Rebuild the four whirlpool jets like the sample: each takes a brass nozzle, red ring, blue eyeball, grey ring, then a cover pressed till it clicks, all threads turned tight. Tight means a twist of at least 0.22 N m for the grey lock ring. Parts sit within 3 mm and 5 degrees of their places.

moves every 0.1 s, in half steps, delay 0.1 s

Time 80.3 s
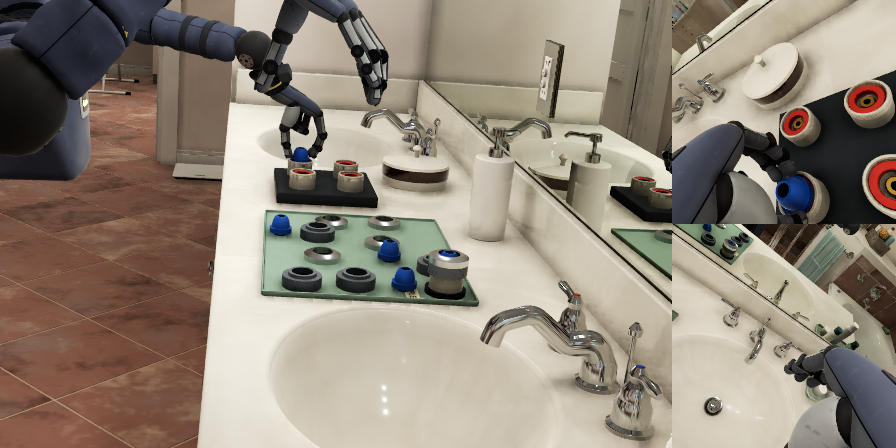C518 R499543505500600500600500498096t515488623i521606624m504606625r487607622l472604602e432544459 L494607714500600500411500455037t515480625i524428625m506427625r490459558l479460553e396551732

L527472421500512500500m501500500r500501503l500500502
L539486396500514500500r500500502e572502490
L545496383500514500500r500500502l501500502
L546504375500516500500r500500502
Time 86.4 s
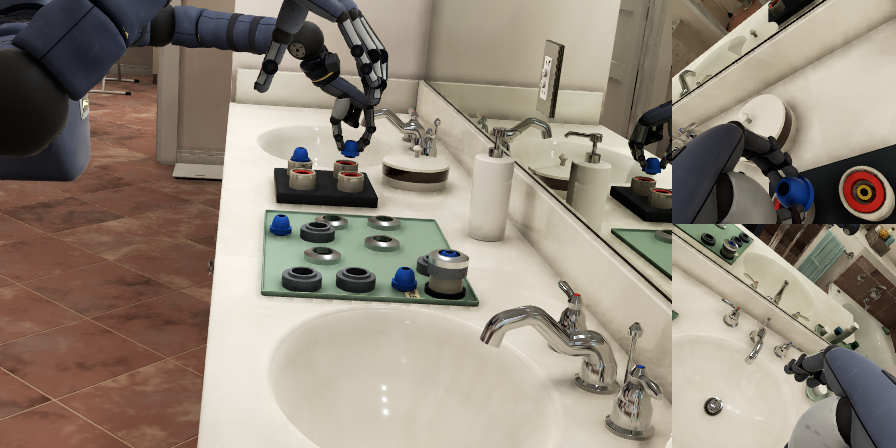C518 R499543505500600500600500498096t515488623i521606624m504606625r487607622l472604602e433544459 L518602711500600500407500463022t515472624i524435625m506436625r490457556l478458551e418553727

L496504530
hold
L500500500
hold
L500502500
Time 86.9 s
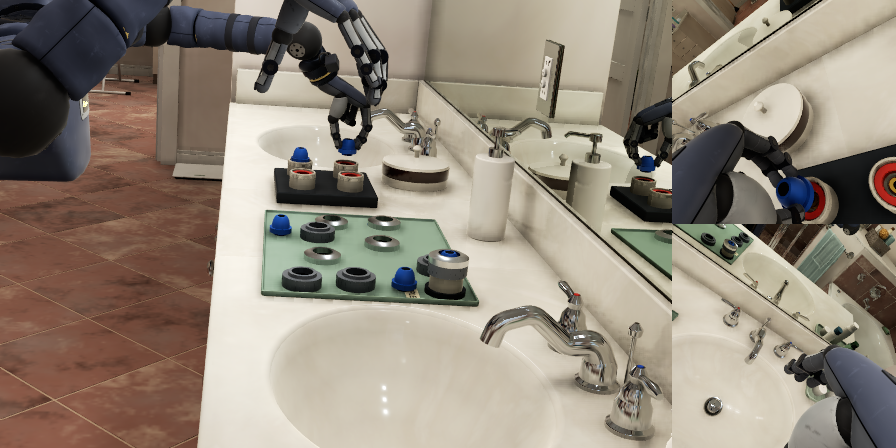C518 R499543505500600500600500498096t515488623i521606624m504606625r487607622l472604602e433544459 L517603717500600500408500460022t515472624i524435625m506436625r490457556l478458551e416553728

L500514500
L500524500
L500526500
L500520500
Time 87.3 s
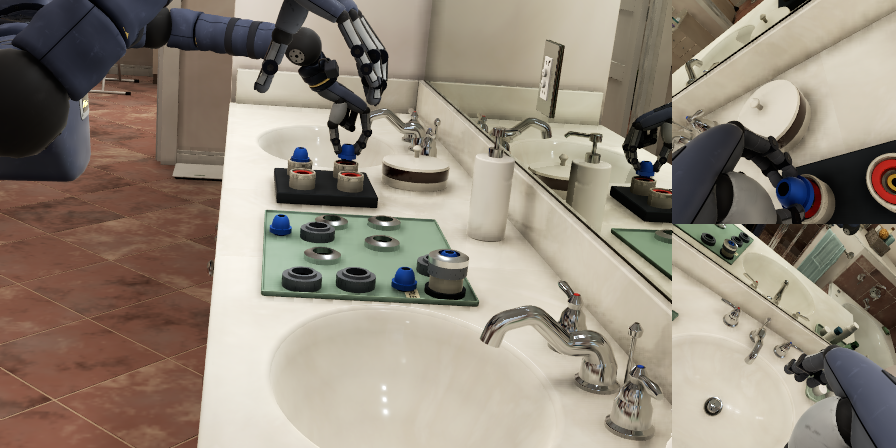C518 R499543505500600500600500498096t515488623i521606624m504606625r487607622l472604602e433544459 L517606717500600500408500460022t515472624i524435625m506436625r490457556l478458551e416554728

L498514500
L498508500
L500504500
Lt502488497m500504499
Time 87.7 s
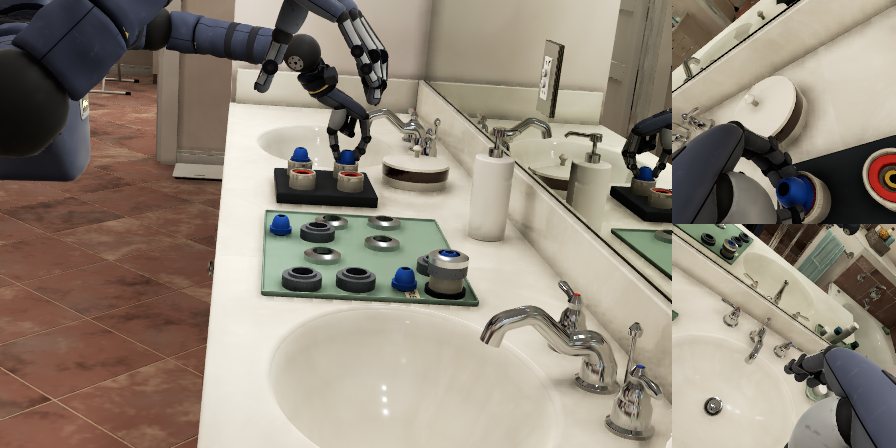C518 R499543505500600500600500498096t515488623i521606624m504606625r487607622l472604602e433544459 L517609717500600500408500460021t515472624i524435625m506436624r490457556l478458551e416555728

hold
hold
hold
Lt500494499i499503499m500502500
L500504500498502500500t499500500i500501500m500501500
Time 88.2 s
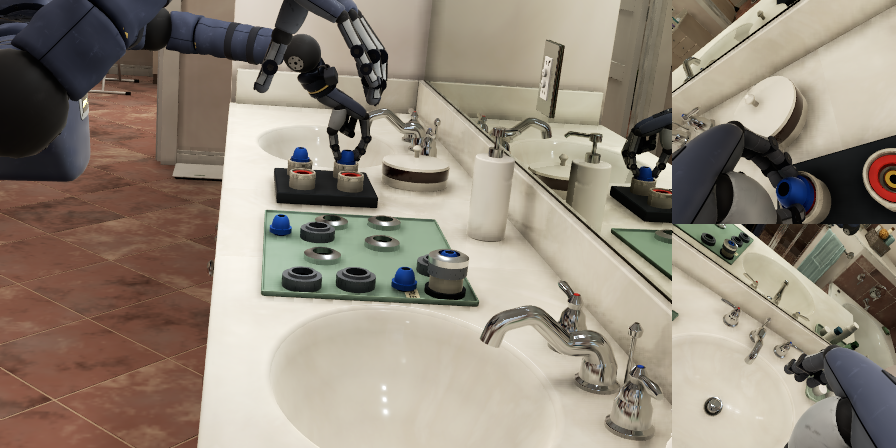C518 R499543505500600500600500498096t515488623i521606624m504606625r487607622l472604602e433544459 L517609717500600501408500460022t515472624i524435625m506436624r490457556l478458551e416555728

Lt500502500i500498500m500498500
L500504500500502502500t500502500i500497500m500496500
Lt500503500i500496500m500495500
L500498500t500506500i500493500m500492501r500501502l500501501
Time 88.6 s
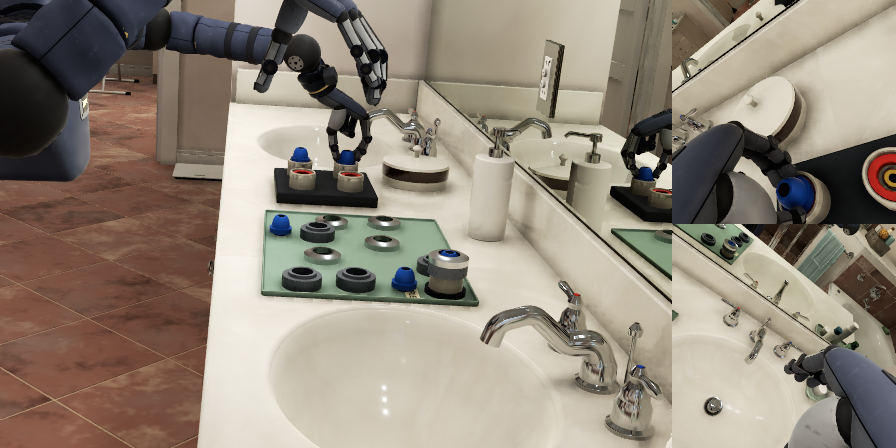C518 R499543505500600500600500498096t515488623i521606624m504606625r487607622l472604602e433544459 L517609717500600500408500462026t515475625i524433625m506435624r490457556l478458551e416555728

L498482498m500490502r500504504l501503503
L497464492t500503500m500492502r500501505l500501504e498484502
L488452468500494500500m500498501r500501503l500501503e500478502
L480452441500490500500r500499505l501501506
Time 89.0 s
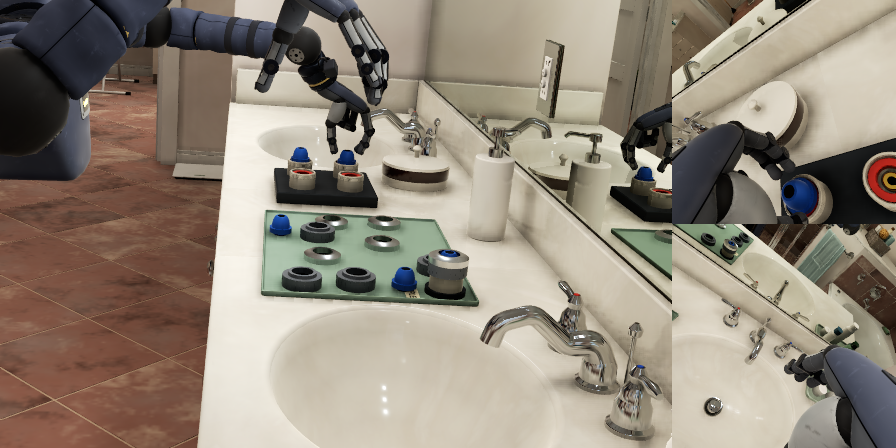C518 R499543505500600500600500498096t515488623i521606624m504606625r487607622l472604602e433544459 L516604716500600500408500461039t515480625i524427625m506425625r490459560l478460554e416554728

L470470411500488500500m500502500
L465490390500486500500
L462506382500486500500r500500502
L462514382500486500500
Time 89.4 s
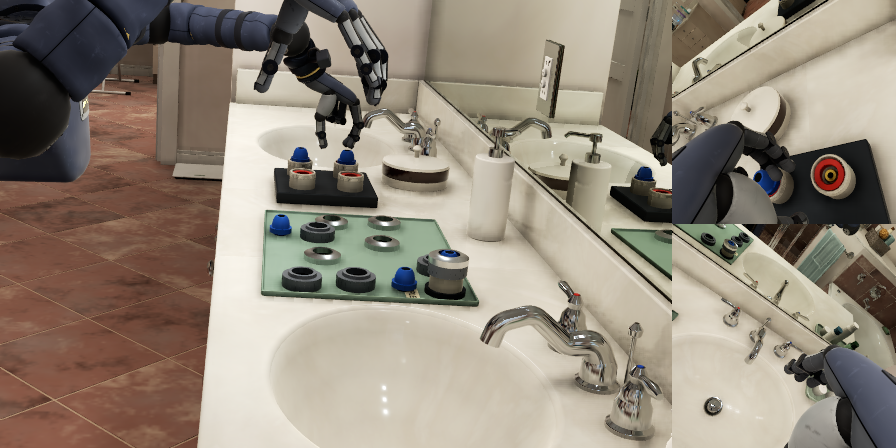C518 R499543505500600500600500498096t515488623i521606624m504606625r487607622l472604602e433545459 L510599695500600500412500452038t515480625i524427625m506427626r490459564l479461559e418552727

L462518384500486502500r500501501e558510474
L462520384500484502500r500501501e569512465
L462524384500484502500e579516454
L462528384500486502500e582522447
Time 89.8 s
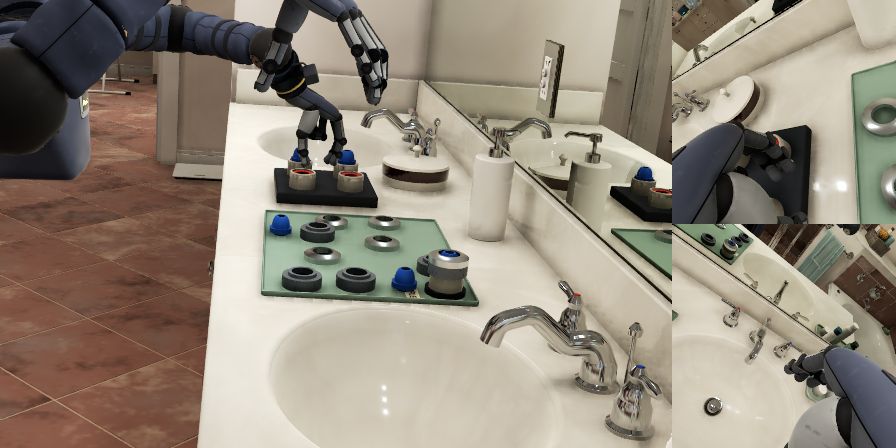C518 R499543505500600500600500498096t515488623i521606624m504606625r487607622l472604602e432544459 L501603670500600500418501443038t515480625i524427625m506427626r490460566l479461559e430554722

L462526384498486500500e584526435
L461526386498486500500e585518423
L464526394500486500500e584494419
L471524407500488502500e576474418
